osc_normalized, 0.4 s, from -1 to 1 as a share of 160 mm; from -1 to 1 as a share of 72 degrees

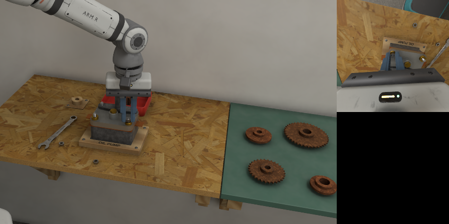R 460 -259 102, 0 0 -100, -42 91 0, 13. Camera -359 -632 685, 81 26 -53, 34 -94 6

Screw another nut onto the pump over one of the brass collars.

[0.000, 0.000, 0.001, 0.001, 0.002, -0.419, 0.64]
